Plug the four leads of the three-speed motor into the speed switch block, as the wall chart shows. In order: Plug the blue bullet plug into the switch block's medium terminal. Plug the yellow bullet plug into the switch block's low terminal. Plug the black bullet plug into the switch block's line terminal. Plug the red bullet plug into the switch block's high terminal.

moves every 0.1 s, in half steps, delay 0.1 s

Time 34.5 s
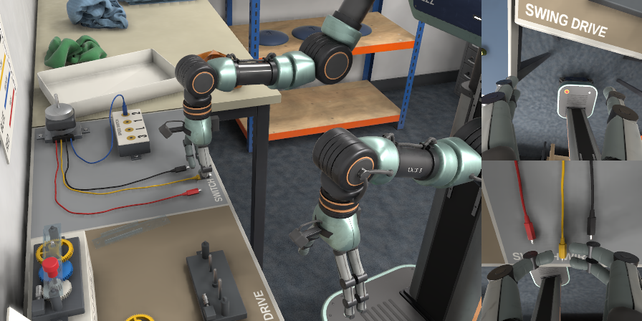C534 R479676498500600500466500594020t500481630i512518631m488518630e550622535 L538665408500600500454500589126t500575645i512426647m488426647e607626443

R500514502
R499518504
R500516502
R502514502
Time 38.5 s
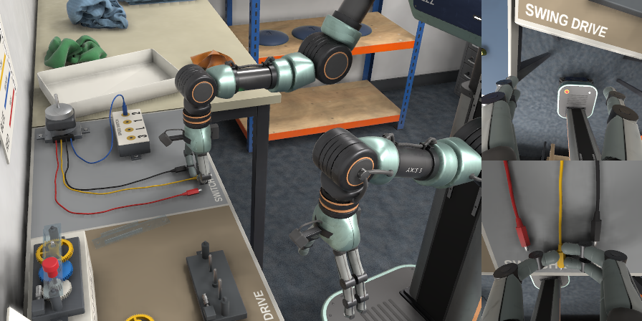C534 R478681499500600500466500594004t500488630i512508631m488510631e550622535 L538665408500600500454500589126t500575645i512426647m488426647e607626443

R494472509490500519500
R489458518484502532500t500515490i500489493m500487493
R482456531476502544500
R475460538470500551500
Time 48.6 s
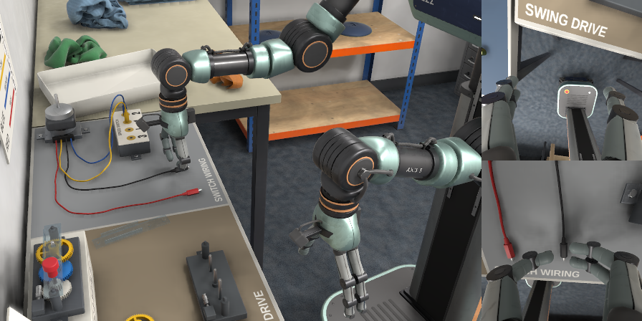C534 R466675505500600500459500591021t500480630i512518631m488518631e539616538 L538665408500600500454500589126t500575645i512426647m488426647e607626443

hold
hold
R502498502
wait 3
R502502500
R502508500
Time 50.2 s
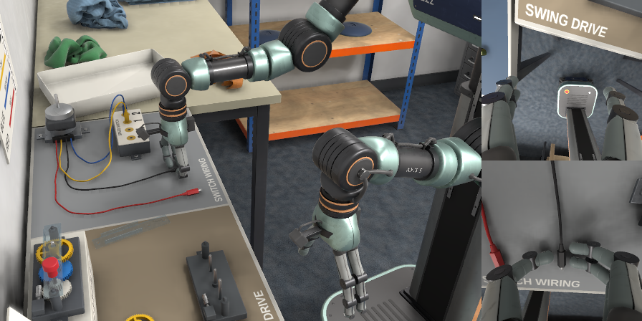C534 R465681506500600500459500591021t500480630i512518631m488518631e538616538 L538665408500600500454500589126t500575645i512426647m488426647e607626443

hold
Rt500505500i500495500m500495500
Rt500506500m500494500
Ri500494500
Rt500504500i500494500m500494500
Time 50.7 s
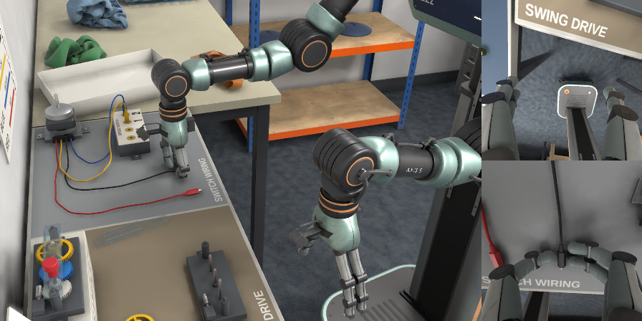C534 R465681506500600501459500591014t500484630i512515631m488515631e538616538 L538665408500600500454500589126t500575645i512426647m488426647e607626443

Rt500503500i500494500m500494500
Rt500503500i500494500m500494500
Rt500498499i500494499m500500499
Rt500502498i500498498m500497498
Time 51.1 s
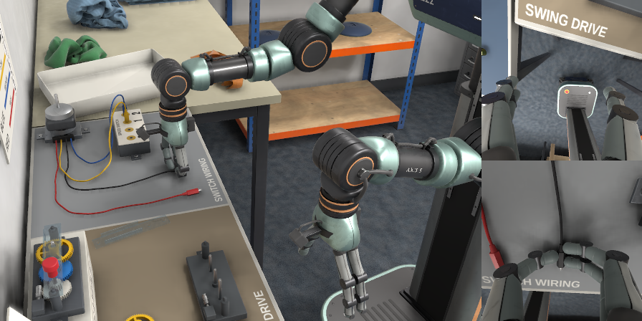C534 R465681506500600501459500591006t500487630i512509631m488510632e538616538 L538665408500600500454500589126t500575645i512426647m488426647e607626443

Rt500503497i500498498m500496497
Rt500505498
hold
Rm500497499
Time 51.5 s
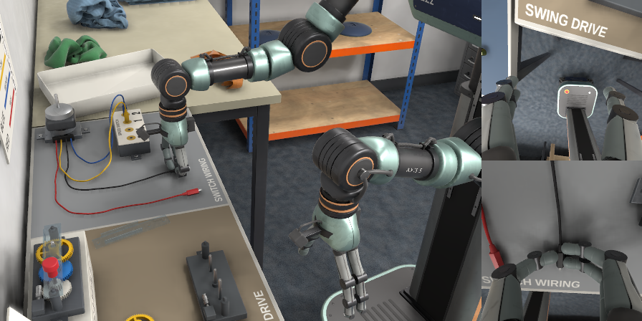C534 R465681506500600501459500591005t500487629i512508631m488509631e538616538 L538665408500600500454500589126t500575645i512426647m488426647e607626443

hold
hold
hold
hold
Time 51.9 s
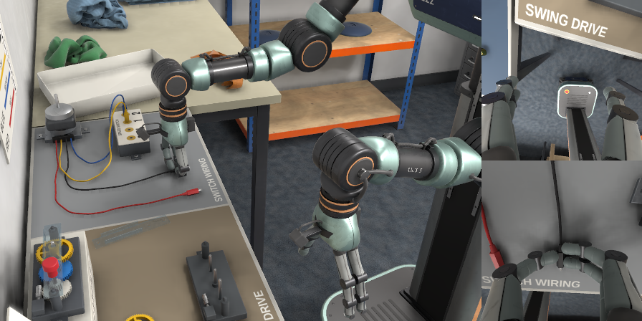C534 R465681506500600501459500591005t500487629i512508631m488509631e538616538 L538665408500600500454500589126t500575645i512426647m488426647e607626443

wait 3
Rt500502499i500499499m500498499
Rt500501500i500499500m500499500
Rt500498500i500502500m500502500
Rt500497500i500503500m500503500
Rt500496500i500505500m500505500
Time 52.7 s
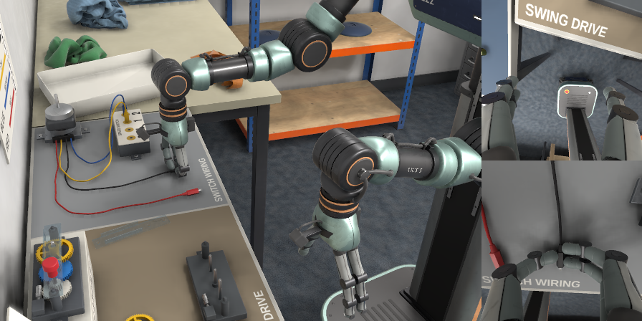C534 R465681506500600501459500591007t500486630i512509631m488510631e538616538 L538665408500600500454500589126t500575645i512426647m488426647e607626443

Rt500493500i500509500m500508500
Rt500496500
hold
hold
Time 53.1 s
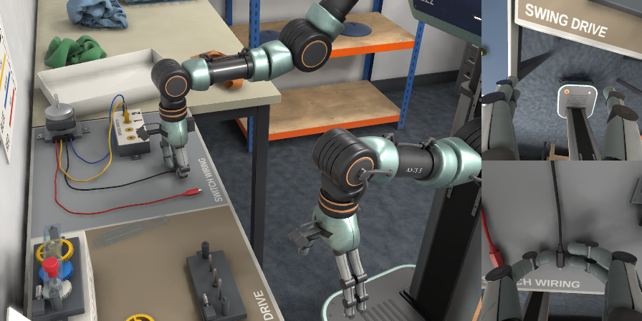C534 R465681506500600501459500591020t500480630i512517631m488517631e538616538 L538665408500600500454500589126t500575645i512426647m488426647e607626443

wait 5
R502498500
R502500500
hold
hold
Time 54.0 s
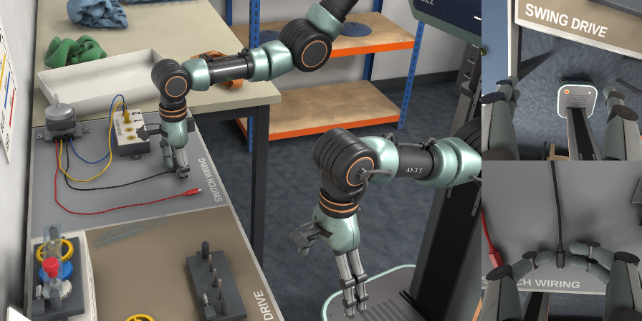C534 R465681506500600501459500591021t500480630i512518631m488519631e538616538 L538665408500600500454500589126t500575645i512426647m488426647e607626443

hold
R502498498500502500500
R505498497498504500500
hold
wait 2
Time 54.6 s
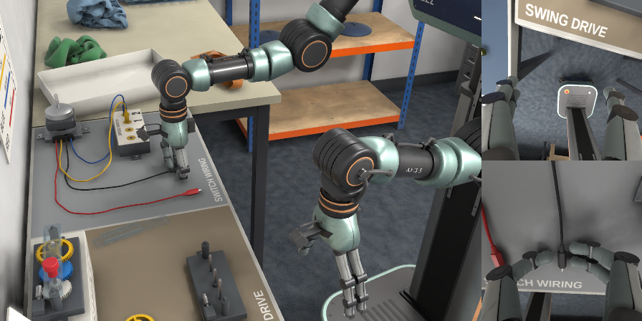C534 R466681505500600500461500592021t500480630i512518631m488519631e538616538 L538665408500600500454500589126t500575645i512426647m488426647e607626443

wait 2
Rt500506500i500495500m500494500
hold
Ri500495500
Rt500503500i500495500m500494499
Rt500503500i500495500m500494499
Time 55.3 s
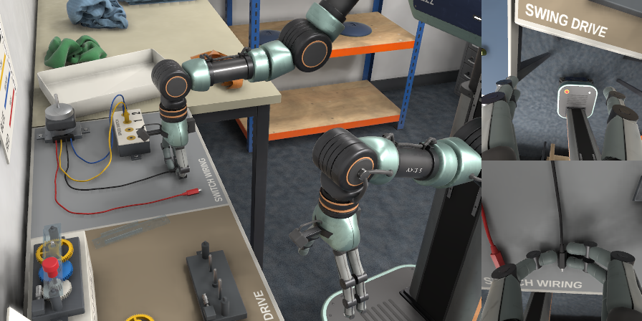C534 R466681505500600500461500592011t500485630i512514631m488513631e538616538 L538665408500600500454500589126t500575645i512426647m488426647e607626443

Rt500501500i500495500
Rt500498500i500495500m500500499
Rt500503497i500498498m500497498
Rt500509494i500495496m500493496
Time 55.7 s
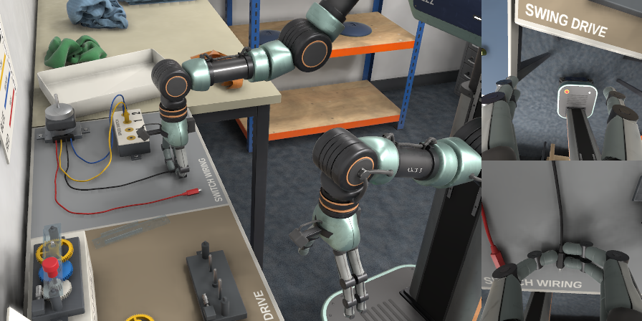C534 R465681506500600500461500592007t500485630i512509631m488510631e538616538 L538665408500600500454500589126t500575645i512426647m488426647e607626443

Rt500515491i500492494m500489494
R502498500t500514491i500490494m500488493
Rt500512493i500491495m500489494
Rt500509495i500493497m500491496
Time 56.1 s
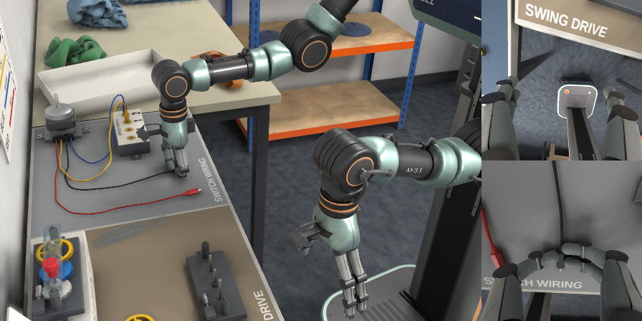C534 R465682505500600500461500592004t500488629i512509630m488510630e538616538 L538665408500600500454500589126t500575645i512426647m488426647e607626443

Rt500507496i500495498m500493497
Rt500504498i500497499m500495498
Rt500503499i500498499m500496499
hold
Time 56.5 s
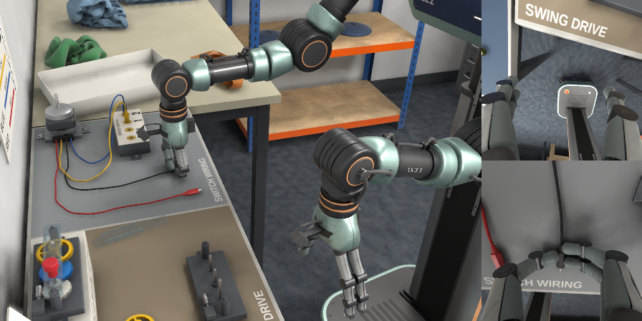C534 R465681506500600500461500592005t500488629i512509630m488510631e538616538 L538665408500600500454500589126t500575645i512426647m488426647e607626443

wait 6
Rt500502499i500499499m500498499
Rt500500501i500499500m500499500
Rt500498500i500502500m500502500
Rt500497500i500503500m500503500
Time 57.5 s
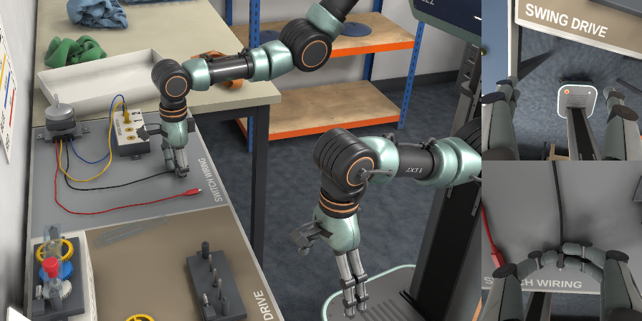C534 R465681506500600500461500592006t500487630i512509631m488510631e538616538 L538665408500600500454500589126t500575645i512426647m488426647e607626443

Rt500496500i500504500m500504500
Rt500493500i500508500m500508500
Rt500495500m500506500
Rt500498500
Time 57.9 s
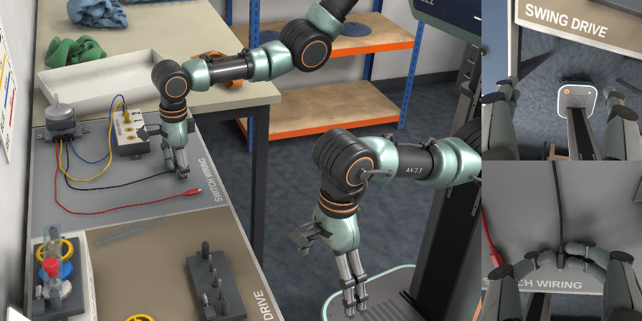C534 R465682506500600500461500592017t500481630i512515630m488516631e538616538 L538665408500600500454500589126t500575645i512426647m488426647e607626443

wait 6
R502496500
hold
R502496500
R502496500
hold
hold
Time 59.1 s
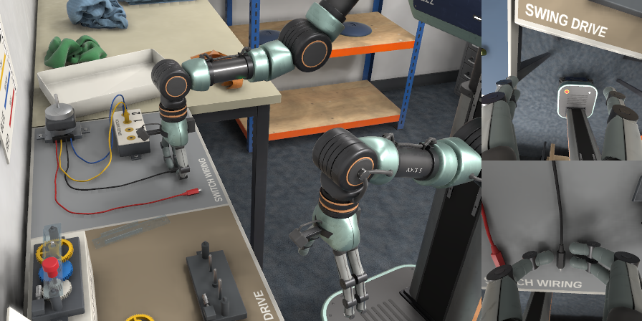C534 R465681505500600500461500592021t500480630i512518630m488518631e538616538 L538665408500600500454500589126t500575645i512426647m488426647e607626443

R504496501500506502500
R504496499502510502500
R504498499502508500500
R502496498500504500500
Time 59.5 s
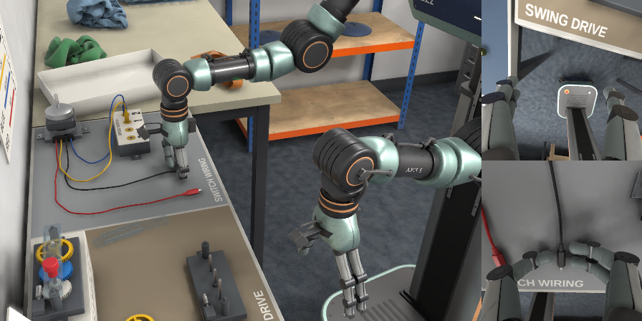C534 R466681505499600500465500594021t500480630i512518630m488518631e539616538 L538665408500600500454500589126t500575645i512426647m488426647e607626443

hold
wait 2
Rt500506499i500495500m500494499
hold
Rt500505500i500495500
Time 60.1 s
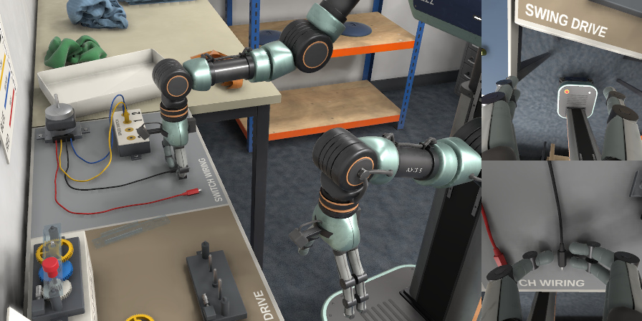C534 R466681505500600500466500594019t500481630i512517630m488517631e539616538 L538665408500600500454500589126t500575645i512426647m488426647e607626443

Rt500503500i500495500m500495500
Rt500503500i500495500m500495500
Rt500503500i500495500m500495500
Rt500504500i500495500m500498500
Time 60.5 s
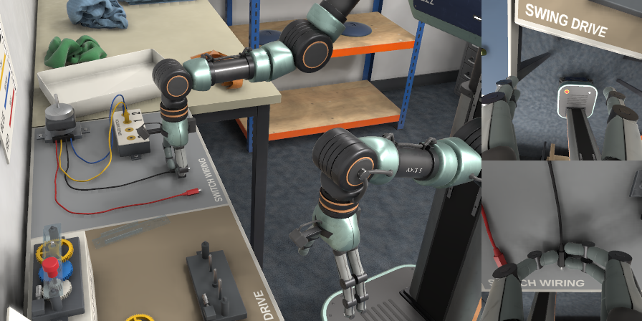C534 R466681505500600500466500594007t500487629i512511631m488511631e539616538 L538665408500600500454500589126t500575645i512426647m488426647e607626443

Rt500499500i500495500m500501500
Rt500502497i500498498m500497498
Rt500508494i500494495m500492495
R502500500t500514491i500491493m500488494
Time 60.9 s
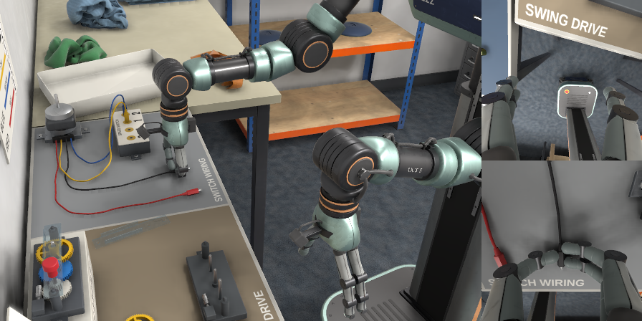C534 R466681505500600500466500594005t500487630i512508631m488510631e539616538 L538665408500600500454500589126t500575645i512426647m488426647e607626443

Rt500515490i500489493m500488493
Rt500515490m500487493
hold
hold
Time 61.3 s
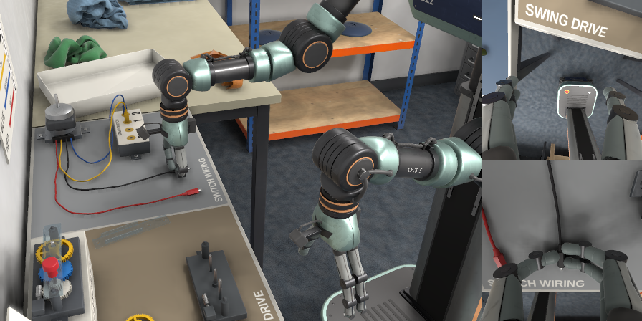C534 R466681505500600500466500594004t500488630i512508630m488510631e539616538 L538665408500600500454500589126t500575645i512426647m488426647e607626443

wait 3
R504494503500500502500
R504488503499500508500
R499474506492500519500
R496462509486502532500
R492458519478502543500
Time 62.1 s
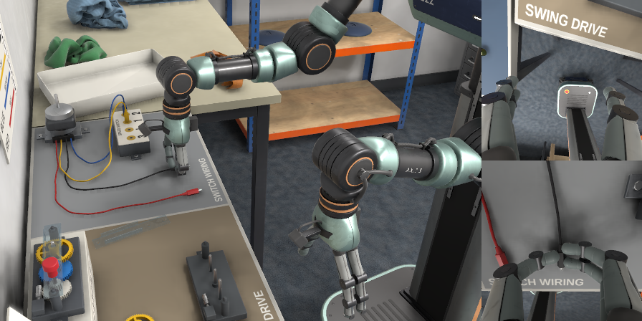C534 R465679506494600498466500594004t500488630i512508630m488510631e542619540 L538665408500600500454500589126t500575645i512426647m488426647e607626443

R487460526473500550500
R480462533468498553500
R473466536464498554500
R464470542464494554500
